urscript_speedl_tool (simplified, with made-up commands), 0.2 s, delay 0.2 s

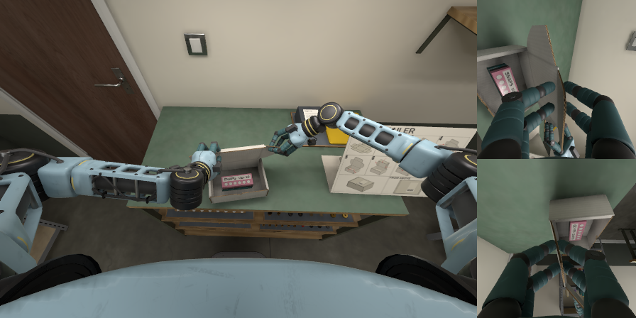R 135 547 390, -67 74 0, 1 1 -100, 0, tips 18 -6 131, 19 7 131, -19 14 130, -19 0 126. L -83 478 310, 11 63 77, -7 -77 63, 10, tips 18 16 129, 19 -10 128, -19 -10 128, -19 18 129. Base. Head 0 58. Camera 1573, 0 85 53, 100 0 0

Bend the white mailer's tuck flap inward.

right: speedl(in_tool([0.000, 0.000, 0.000, 0.00, 0.00, 0.00]), a=5)
right: rq_move(255)
right: set_thumb([0.000, 0.000, 0.000])
right: set_index([0.000, 0.000, 0.000])
right: set_middle([0.000, 0.000, 0.000])
right: set_ring([0.000, 0.000, 0.000])
left: speedl(in_tool([0.141, 0.048, 0.006, 0.90, -0.55, -0.36]), a=5)
left: rq_move(200)
left: set_thumb([0.000, 0.038, 0.011])
left: set_index([0.000, -0.067, 0.016])
left: set_middle([0.000, -0.063, 0.016])
left: set_ring([0.000, 0.049, 0.020])
set_base([0.000, 0.000, 0.00])
set_head([0.00, 0.00])
